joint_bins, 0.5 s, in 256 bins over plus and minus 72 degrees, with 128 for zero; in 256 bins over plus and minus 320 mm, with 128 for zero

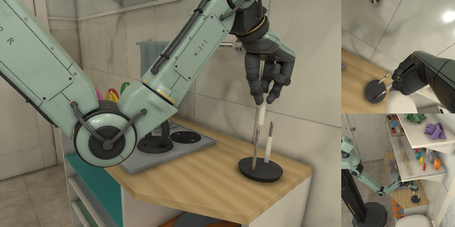R joints 9 28 114 8 -99 -7, 687 -44 224, 11 1 -99, 99 4 11, 2, tips 20 43 148, 31 63 150, 8 65 150, -13 52 67. Torso joints 579. Base. Camera 225 -427 345, 45 84 -29, 88 -47 1

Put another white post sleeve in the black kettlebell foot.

129 125 130 129 129 127 0 128 128 128 128 128 128 128 128 128 128 128 128 128 128 128 128
